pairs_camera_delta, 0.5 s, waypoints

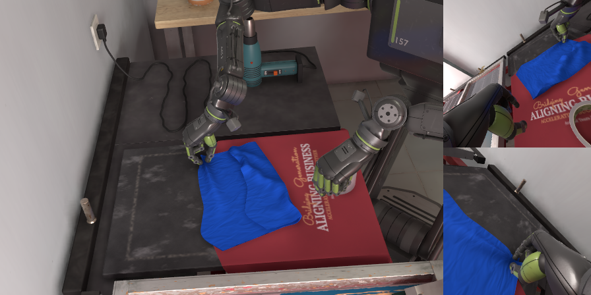R -50 33 1368, 13 73 67, -97 24 -6, 0, tips 15 36 123, 17 56 123, 7 45 63, -10 43 56, -22 42 51. L 243 90 1114, 8 74 67, 96 -23 14, 17, tips 15 -24 125, 15 -70 125, 7 -43 74, -10 -40 66, -22 -39 59. Camera 946, -8 -74 -66

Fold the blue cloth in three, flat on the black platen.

R: position x=+28 y=-11 z=-38 rotation rx=+1.3 ry=-5.6 rz=+4.9 thumb thumb_x=+1 thumb_y=+10 thumb_z=-3 index index_x=+1 index_y=-9 index_z=-2 middle middle_x=+0 middle_y=+0 middle_z=+1 ring ring_x=+0 ring_y=+0 ring_z=+0 little little_x=+1 little_y=-2 little_z=+2 | L: position x=-1 y=+0 z=+0 grip=+1 thumb thumb_x=+0 thumb_y=+0 thumb_z=-1 index index_x=+0 index_y=+0 index_z=+0 middle middle_x=+0 middle_y=+0 middle_z=-1 ring ring_x=+0 ring_y=+0 ring_z=-1 little little_x=+1 little_y=+0 little_z=+0
